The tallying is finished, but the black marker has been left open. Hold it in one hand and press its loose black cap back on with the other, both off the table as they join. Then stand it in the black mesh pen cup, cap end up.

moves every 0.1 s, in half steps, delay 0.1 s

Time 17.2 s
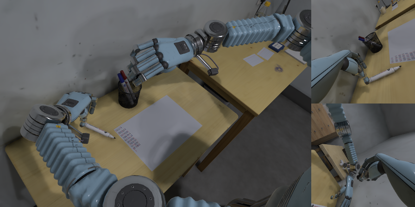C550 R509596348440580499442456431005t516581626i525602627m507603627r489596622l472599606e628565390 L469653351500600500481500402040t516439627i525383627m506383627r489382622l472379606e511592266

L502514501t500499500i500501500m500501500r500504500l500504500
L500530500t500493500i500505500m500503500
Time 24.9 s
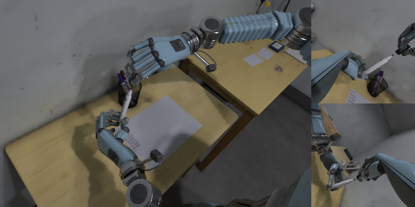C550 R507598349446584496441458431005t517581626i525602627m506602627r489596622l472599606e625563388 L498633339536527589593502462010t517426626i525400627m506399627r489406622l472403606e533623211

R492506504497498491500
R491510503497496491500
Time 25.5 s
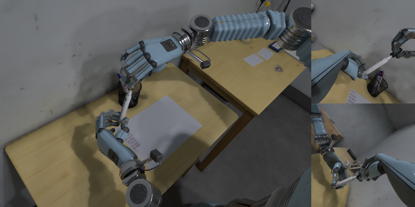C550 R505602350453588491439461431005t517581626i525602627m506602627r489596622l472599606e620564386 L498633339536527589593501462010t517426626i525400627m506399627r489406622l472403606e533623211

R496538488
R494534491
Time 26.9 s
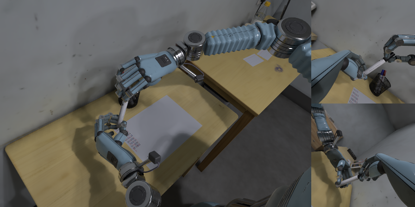C550 R503612346452587491439459432004t514583625i525603627m506603627r489596622l472599606e618571386 L498636338535528589593500463009t514425626i525400627m507399628r489405623l472403606e533624210

R499526494
R502516497
R504504501
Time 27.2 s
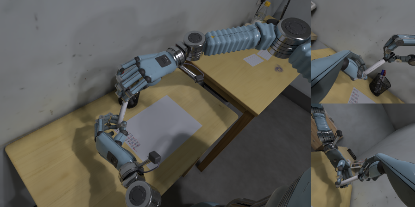C550 R503612347452587491439459432004t514583625i525603627m506603627r489596622l472599606e618571386 L497636338535528589593500463009t514425626i525400627m507399628r489405623l472403606e533624210

R505492503
R504484505
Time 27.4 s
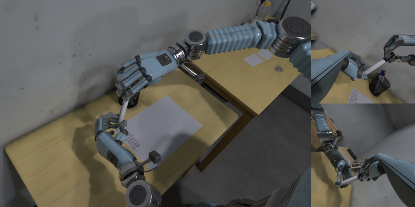C550 R504611347452587491439460431004t514583625i525603627m506603627r489596622l472599606e618570386 L498635338536528589593500463009t514425626i525400627m507399628r489405623l472403606e533624210

R503480507
R504480508
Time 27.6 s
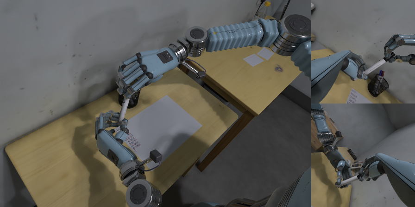C550 R504609347453588491439460431004t515583625i525603628m506603628r489596622l472599606e618568386 L498634339536527589593501462009t515425626i525400627m507399628r489405623l472403606e533623211

R504484505
hold
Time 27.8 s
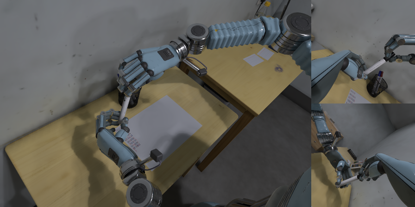C550 R505607348453588491439461431004t515583625i525603628m506603628r489596622l472599606e619567386 L498632339536527589592502462009t516425626i525400627m507399628r489405623l472403606e533623211

hold
hold
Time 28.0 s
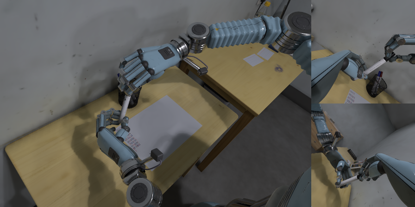C550 R505607348453588491439461431004t516583625i525603628m506603628r489596622l472599606e619567386 L499632339536527589592502462009t516425626i525400627m507399628r489405623l472403606e532623211

Lt501491497i499507498m500504499
Lt499500500i500501500m500501500
Lt500502500i500498500m500498500r500498500l500498500
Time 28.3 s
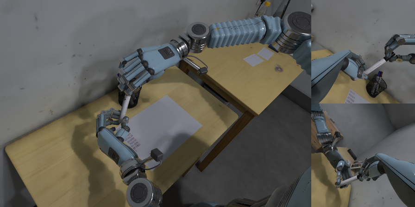C550 R505607348453588491439461431004t516583625i525603628m506603628r489596622l472599606e619567386 L499632339536526589592502462010t516426626i525399627m507399628r489405623l472403606e532623211

Lt500503501i500496500m500496500r500495500l500495500
Lt500507501i501488500m500491500r500488500l500487501
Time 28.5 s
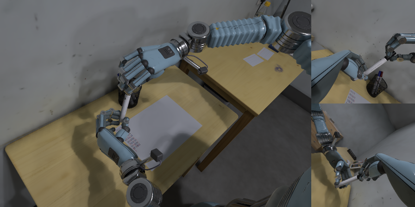C550 R505606348453588491439460431004t515583625i525603628m506603628r489596622l472599606e619566386 L498633339536527589592502462014t516428626i526398628m507397628r489404623l472402606e533623211

Lt500508500i499489499m500490499r500488500l500487501
Lt500503500i499493500m500493499r500488500l501488500
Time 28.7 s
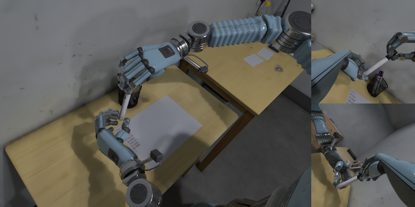C550 R505606348453588491439460431004t515583625i525603628m506603628r489596622l472599606e619566386 L498633339536527589592502462024t516432627i526391628m507392628r489397623l472393607e533623211

Lt500501500i499499500r500492500
Lt501498500
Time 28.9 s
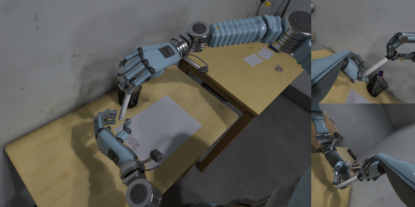C550 R505606348453588491439461431004t515583625i525603628m506603628r489596622l472599606e619566386 L498633339536527589593502462031t516434627i525387627m507387627r489390623l472386607e533623211

Lt501498499m500501500l500499499
Lt501499498
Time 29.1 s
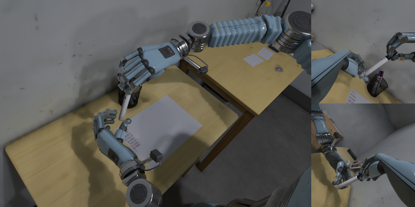C550 R505606348453588491439461431004t515583625i525603628m506603628r489596622l472599606e619566386 L498633339536527589593502462031t516434628i525387627m507387627r489387623l473385607e533623211

hold
R502490504t502514493m500492497 L497500491
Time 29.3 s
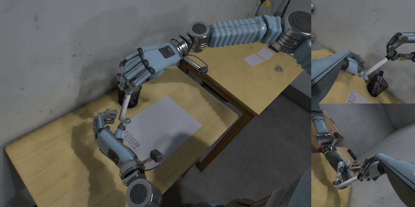C550 R505606348453588491439461431004t515583625i525603628m506603628r489596622l472599606e619566386 L498633339536527589593502462030t516434627i525387628m507388627r489387623l473385606e533623211

R505472511501502498500 L491502474
R505466521506510499500 L483500454
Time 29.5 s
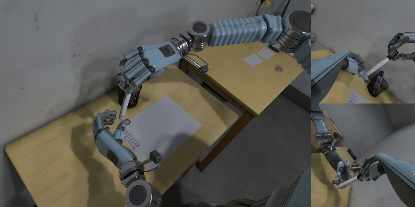C550 R505605349453588491439461431004t515583625i525603628m506603628r489596622l472599606e619566386 L498633337536527589592502462030t516434627i525387628m507388627r489387623l473385606e533623210

R506474531511520498500 L475498437
R506484541515528496500 L475494437
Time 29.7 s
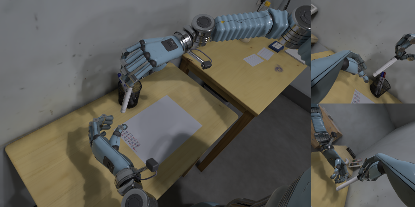C550 R505601352453588496435463433004t514583624i525602628m506603628r489596622l472599606e621562386 L495633331536527589592502462030t516434627i525387628m507388627r489387623l473385606e534621206

R505492542517532497500 L481492450
R505498542517532497500 L487492469
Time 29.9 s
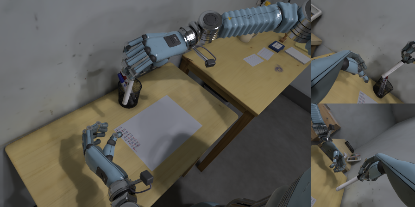C550 R506600357455589507427468439004t514583624i525602628m506603628r489596622l472599606e623556386 L493632325536527589593502462030t516434627i525387628m507388627r489387623l473385606e537618201

R503504546515532496500
R502514547515530496500 L499498497
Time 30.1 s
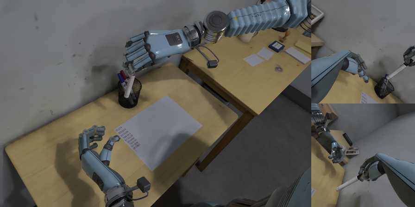C550 R506600363457589518420472447004t514583624i525602628m506603628r489596622l472599606e625550384 L492632322536527589592502462030t516434627i525387628m507388627r489387623l473385606e538615198

R504530551517528497500
R504536547515524496500
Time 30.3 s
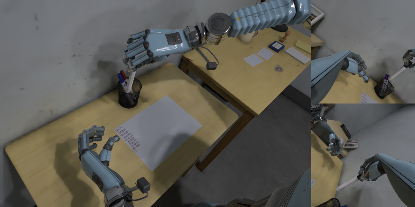C550 R507602368461588527414476455004t514583624i525602628m506603628r489596622l472599606e625545382 L492632322536527589592502462030t516434627i525387628m507388627r489387623l473385606e538615198

R502534536509518497500 L502500501
R501524520506510499500
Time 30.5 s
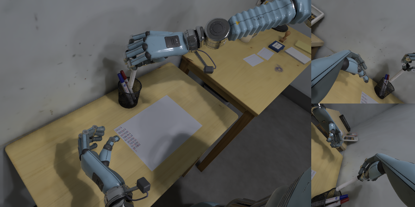C550 R507606374465587535410479461003t514583624i525602628m506603628r489596622l472599606e624543380 L492632322536527589593502462030t516434627i525387628m507388627r489387623l473385606e538615198

R502512508503504499500
hold
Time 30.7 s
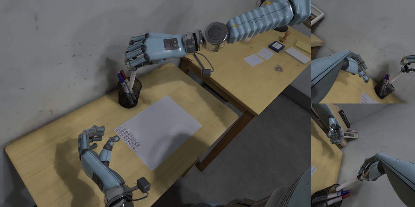C550 R507609376466587537409480464003t514583624i525602628m506603628r489596622l472599606e623543380 L492632322536527589593502462030t516434627i525387628m507388627r489387623l473385606e538615198

hold
hold
R501498498
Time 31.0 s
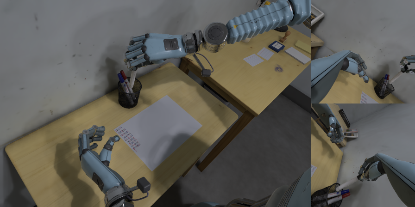C550 R507609376466587537409480464004t514583624i525602628m506603628r489596622l472599606e623543380 L492632322536527589593502462030t516434627i525387628m507388627r489387623l473385606e538615198

hold
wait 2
R500510500497498505500
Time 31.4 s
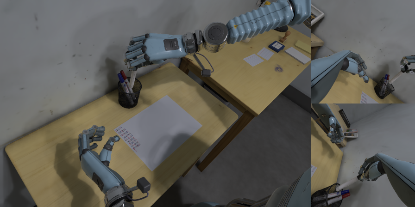C550 R507609376466587537409480464004t514583624i525602628m506603628r489596622l472599606e623543380 L492632322536527589593502462030t516434627i525387628m507388627r489387623l473385606e538615198

R501524503493498510500
R499544509492498512500
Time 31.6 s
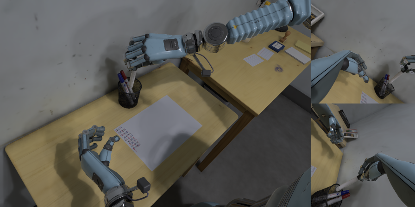C550 R507609375465586536409479464004t514583624i525602628m506603628r489596622l472599606e624545381 L492632322536527589593502462030t516434627i525387628m507388627r489387623l473385606e538615198

R495560511493498510500
R490572510
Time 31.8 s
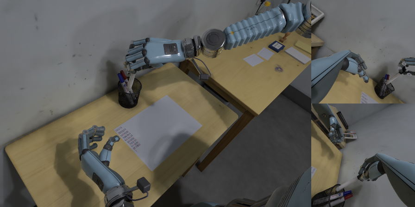C550 R507614376461586533411474464003t514583624i525602628m506603628r489596622l472599606e625553386 L492632322536527589593502462030t516434627i525387628m507388627r489387623l473385606e538615198

R490574508498500503500
R493566507
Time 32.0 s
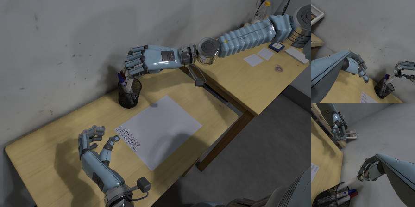C550 R506622377460586532411472464003t514583624i525602628m506603628r489596622l472599606e625563388 L492632322536527589593502462030t516434627i525387628m507388627r489387623l473385606e538615198

R494558508
R495544504
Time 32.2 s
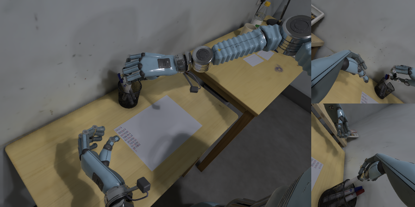C550 R505629378459586531411471464003t514583624i525602628m506603628r489596622l472599606e624572389 L492632322536527589593502462030t516434627i525387628m507388627r489387623l473385606e538615198

R496530502
R499514502
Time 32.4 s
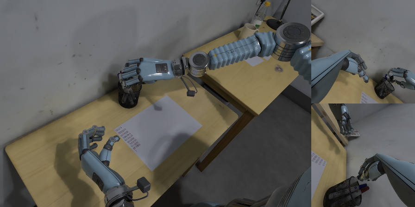C550 R504635379459586531411471464003t514583624i525602628m506603628r489596622l472599606e624577390 L492632322536527589593502462030t516434627i525387628m507388627r489387623l473385606e538615198

hold
hold
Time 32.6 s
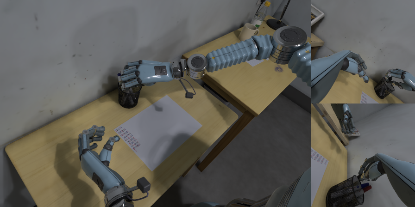C550 R504636379459586531412470464003t514583624i525602628m506603628r489596622l472599606e623579390 L492632322536527589593502462030t516434627i525387628m507388627r489387623l473385606e538615198

Rt502507497i499493498m500495498
Rt501500500i500499500m500499500
Rt500499499i500502500m500502500r500502500l500502500
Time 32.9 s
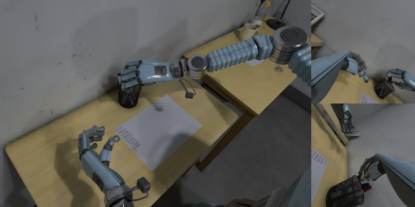C550 R504636379459585531411470464004t514582625i525602628m506603628r489596622l472599606e623579390 L492632322536527589593502462030t516434627i525387628m507388627r489387623l473385606e538615198

Rt500497500i500505500m500504500r500505500l500505500
Rt500491501i500513499m500509499r500515500l500515500
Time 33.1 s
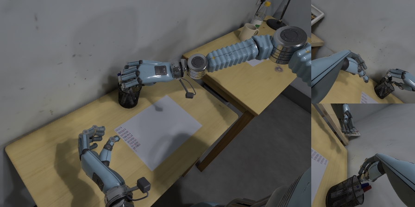C550 R504636379459586531411471464008t514581625i526604628m506605628r489597622l472600606e624579390 L492632322536527589593502462030t516434627i525387628m507388627r489387623l473385606e538615198

Rt502486502i500513499m500511499r500516500l500516500
Rt502487502i499507499m500507499r500512500l500512500
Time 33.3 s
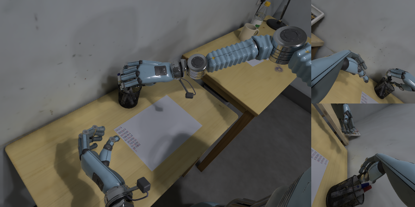C550 R504637379459586531411471464019t514576625i526612628m506611628r489606623l472609607e624579390 L492632322536527589593502462030t516434627i525387628m507388627r489387623l473385606e538615198

Ri499500500m500502500
Rt500495500
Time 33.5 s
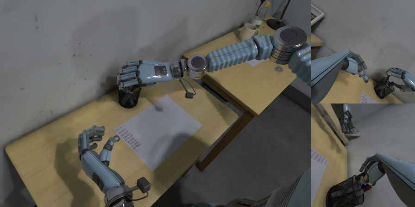C550 R504637379459586531411471464033t516567627i525616627m506616627r489614623l472617607e623579390 L492632322536527589593502462030t516434627i525387628m507388627r489387623l473385606e538615198

Rt500498499
Rt501501498
